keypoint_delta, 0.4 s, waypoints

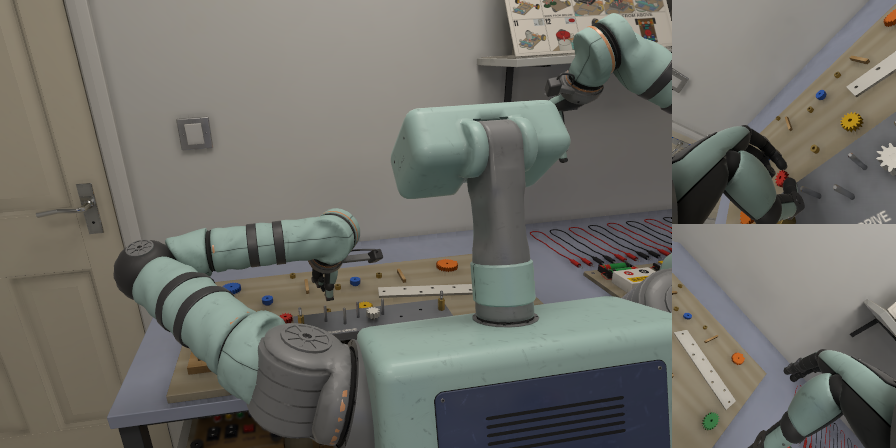R 375 194 820, 0 100 0, -14 0 99, 81, tips 13 -10 103, 18 89 104, 3 90 105. L -48 449 786, -4 100 5, 32 7 -94, 6, tips 14 -26 90, 15 -53 92, 6 -37 61. Base. Camera 1382, -2 36 93, 100 6 0

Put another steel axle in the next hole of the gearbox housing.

R500500500 L332505483502501505509500507t500501500i500500500m500500500 B500500500
